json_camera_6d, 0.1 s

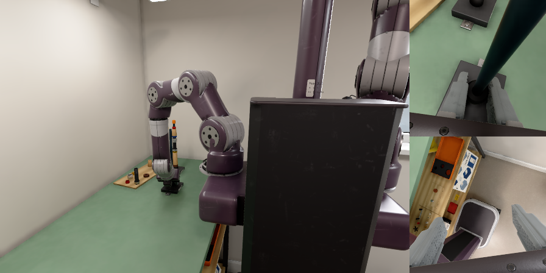R 472 25 769, -30 79 53, 93 11 35, 94. L -154 215 1032, 5 46 88, 100 1 -6, 30. Base. Camera 504, 0 -97 -25
{"right": {"position": [0.472, 0.025, 0.769], "rotation": [-0.218, -0.601, 0.769, 0.929, 0.114, 0.352], "gripper": 0.094}, "left": {"position": [-0.154, 0.215, 1.032], "rotation": [0.041, -0.886, 0.462, 0.998, 0.014, -0.062], "gripper": 0.030}, "base": [0.000, 0.000, 0.000]}

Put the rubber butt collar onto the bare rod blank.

{"right": {"position": [0.472, 0.025, 0.769], "rotation": [-0.217, -0.601, 0.769, 0.929, 0.115, 0.352], "gripper": 0.094}, "left": {"position": [-0.153, 0.219, 1.032], "rotation": [0.039, -0.884, 0.467, 0.998, 0.011, -0.063], "gripper": 0.026}, "base": [0.000, 0.000, -0.001]}
